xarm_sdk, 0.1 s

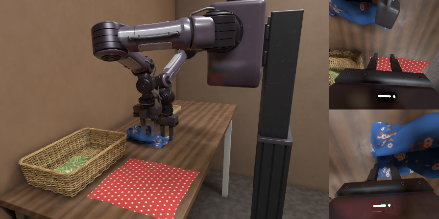R 366 -81 13, 0 0 -100, 100 -7 0, 33. L 374 96 106, 0 0 -100, -100 -1 0, 34. Base. Camera -73 930 489, 39 -88 -29, -92 -40 -3
right.set_servo_cartesian([366.3, -80.6, 13.1, 179.9, 0.0, 86.2])
right.set_gripper_position(251)
left.set_servo_cartesian([373.9, 96.1, 106.5, 179.9, -0.2, -89.7])
left.set_gripper_position(266)
base.move(0.0, 0.0, 0.0)

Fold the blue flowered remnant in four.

right.set_servo_cartesian([368.0, -81.2, 10.7, 180.1, 0.1, 86.2])
right.set_gripper_position(213)
left.set_servo_cartesian([374.1, 96.3, 106.4, 179.9, -0.2, -89.7])
base.move(0.0, 0.1, 0.0)
